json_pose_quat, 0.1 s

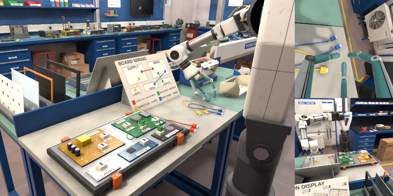R 222 -576 947, -67 -6 -74, -45 82 35, 25, tips 0 -19 200, 17 10 199, -16 10 199. Base. Camera 58 574 1377, 39 -85 -37, -91 -42 2
{"arm": {"position": [0.222, -0.576, 0.947], "rotation": [0.351, 0.288, -0.887, -0.081], "gripper": 0.025, "thumb": [0.000, -0.019, 0.200], "index": [0.017, 0.010, 0.199], "middle": [-0.016, 0.010, 0.199]}, "base": [0.000, 0.000, 0.000]}

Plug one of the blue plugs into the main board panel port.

{"arm": {"position": [0.200, -0.599, 0.906], "rotation": [0.372, 0.245, -0.890, -0.098]}}
